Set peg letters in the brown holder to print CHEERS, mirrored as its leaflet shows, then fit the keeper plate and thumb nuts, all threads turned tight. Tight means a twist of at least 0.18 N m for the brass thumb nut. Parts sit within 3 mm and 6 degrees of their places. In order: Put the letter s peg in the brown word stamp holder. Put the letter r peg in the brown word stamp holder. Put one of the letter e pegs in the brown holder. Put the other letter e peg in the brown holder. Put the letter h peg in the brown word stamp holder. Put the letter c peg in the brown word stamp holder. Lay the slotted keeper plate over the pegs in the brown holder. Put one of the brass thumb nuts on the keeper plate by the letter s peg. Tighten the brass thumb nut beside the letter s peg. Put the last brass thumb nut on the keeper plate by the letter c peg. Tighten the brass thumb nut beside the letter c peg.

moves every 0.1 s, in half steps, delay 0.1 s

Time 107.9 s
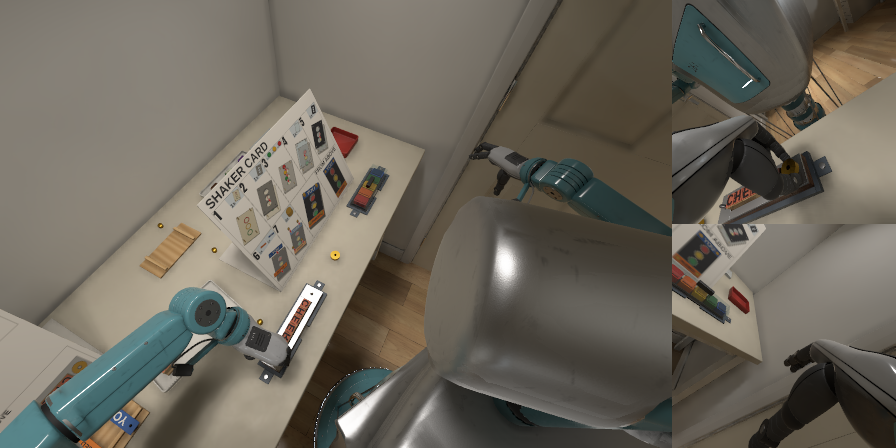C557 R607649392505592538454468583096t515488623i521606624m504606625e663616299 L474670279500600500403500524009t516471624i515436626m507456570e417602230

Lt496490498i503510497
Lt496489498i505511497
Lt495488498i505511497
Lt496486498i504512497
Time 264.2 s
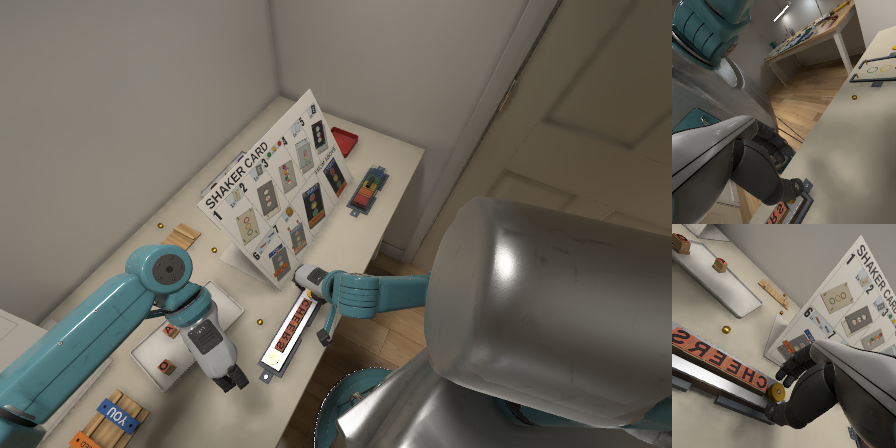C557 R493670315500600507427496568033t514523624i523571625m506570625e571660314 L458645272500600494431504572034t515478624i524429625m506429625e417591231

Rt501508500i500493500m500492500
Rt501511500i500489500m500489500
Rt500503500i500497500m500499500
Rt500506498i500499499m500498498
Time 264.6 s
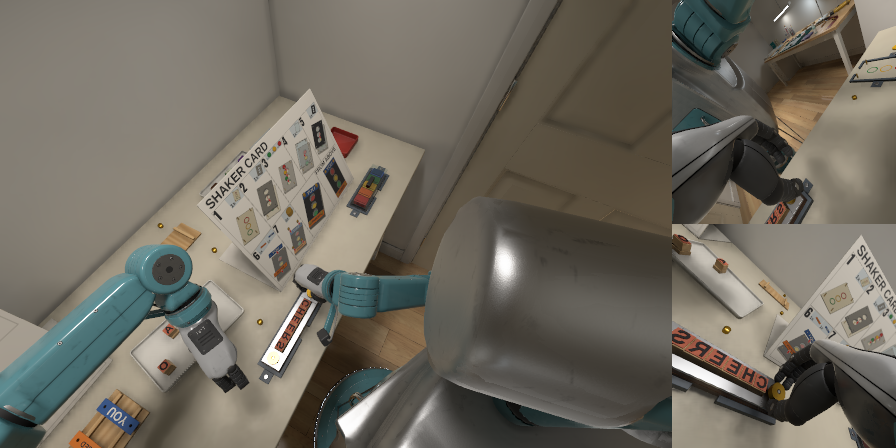C557 R493670315500600507427496568021t515529624i524565625m506564625e571660314 L458645272500600494431504572034t515478624i524429625m506429625e417591231

Rt502518494i499494498m500493496
Rt502521493i499492497m500490496
Ri499491497
Rt501519494i498490497m499488496
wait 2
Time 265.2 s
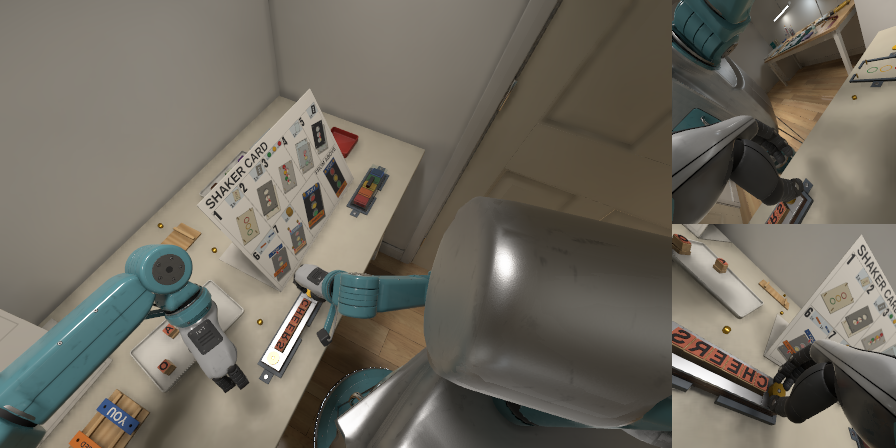C557 R493670315500600507427496568016t516532624i523563625m506563625e571660314 L458645272500600494431504572034t515478624i524429625m506429625e417591231

Rt502519493
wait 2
R500500500500512500500
R500500500500524500500
R500500500500528500500e480498487
R500500500500526500500t503522491i498488496m500488495e480494499
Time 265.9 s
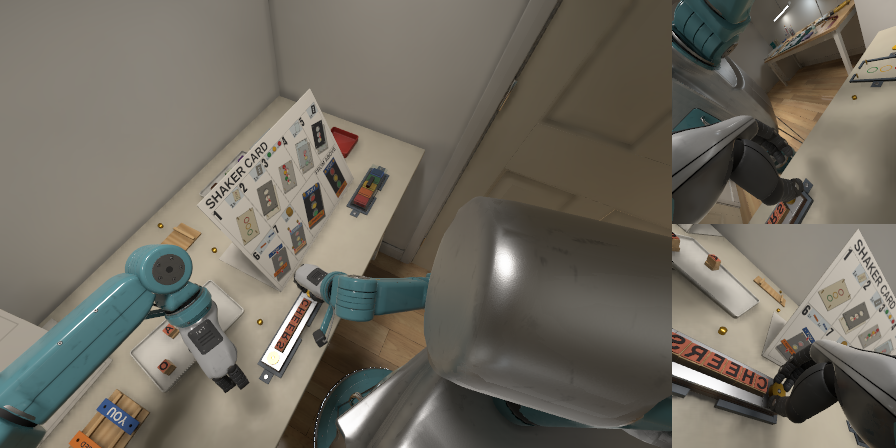C557 R493670315501600507432496574016t515532623i523563625m505563625e569660312 L458645272500600494431504572034t515478624i524429625m506429625e417591231

R500500502500518500500t504525490i498487496m500487494
Rt506528488i498486495m500485493
Rt507529488
hold
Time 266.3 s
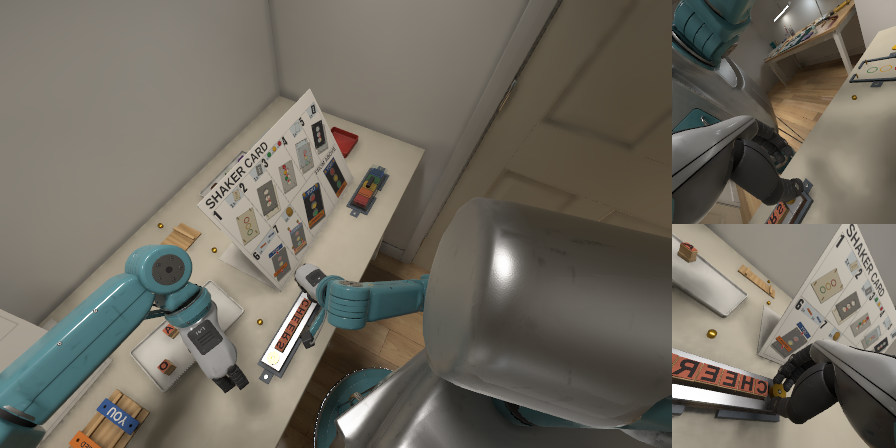C557 R492670314502600506442496581015t512532623i524562625m506563625e566660311 L458646271500600494431504572034t515478624i524429625m506429625e417591231

hold
R500500502500510500500e493494505
R500500502500518500500e485496496
R500500502500522500500e486506462
R500500502500522500500t509528488e488512441
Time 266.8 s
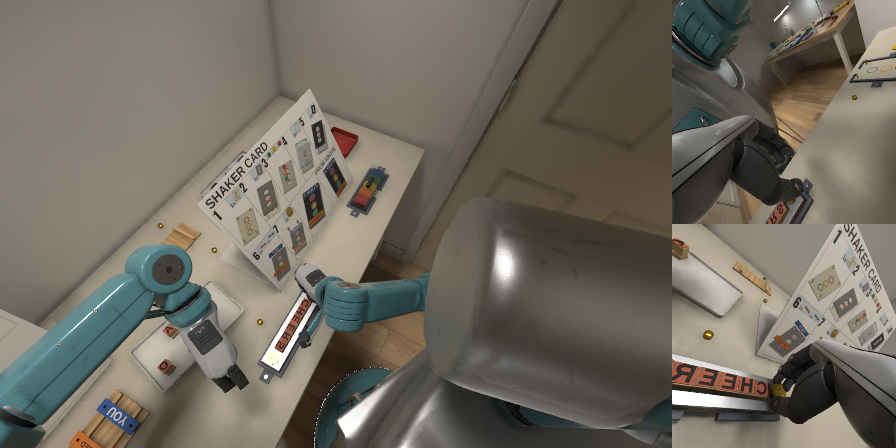C557 R492670314502600506447496585015t512532623i524561624m506563625e565659311 L458646271500600494431504572034t515478624i524429625m506429625e417591231

R502500502502516500500
hold
hold
R500500500500500500500t512527489i497488496m499486494
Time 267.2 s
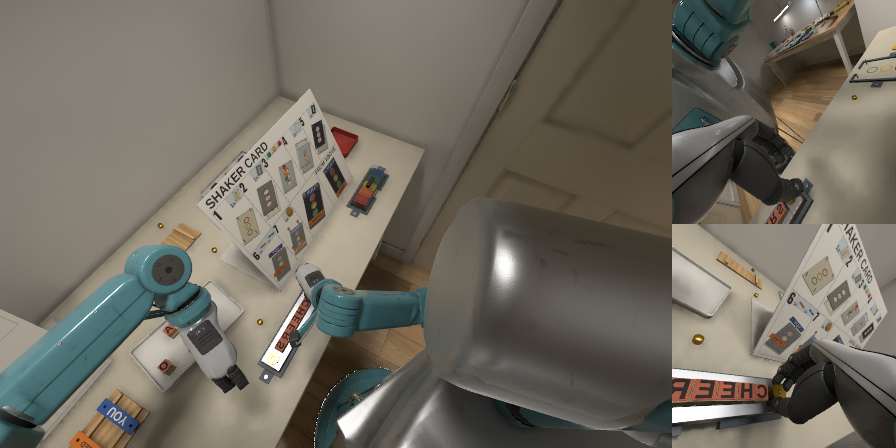C557 R492670314503600506456495590015t511532623i525561624m506563625e563661304 L458646271500600494431504572034t515478624i524429625m506429625e417590231

hold
hold
Rt513528488
R500500500500500500500
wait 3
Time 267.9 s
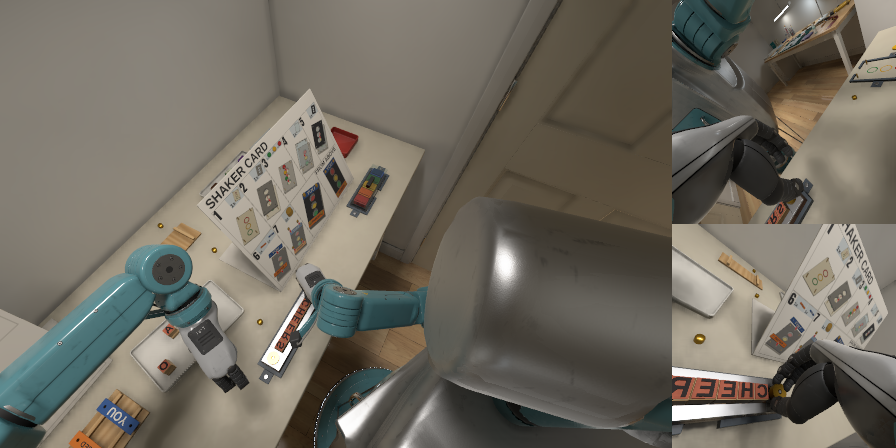C557 R492670314502600506455495589015t512532623i525561625m506563625e563661304 L458645272500600494431504572034t515478624i524429625m506429625e417591231

Rt513526489m500486494
Rt507513496i498494498m500493497
Rt499500500i500501500m499500500
Rt500499500m500501500
Rt500499500i500502500m500502500
Rt501499500i500502500m500502500
Rt501497500i500503500m500503500
Rt503492500i499507500m500505500
Rt504493500m501504500
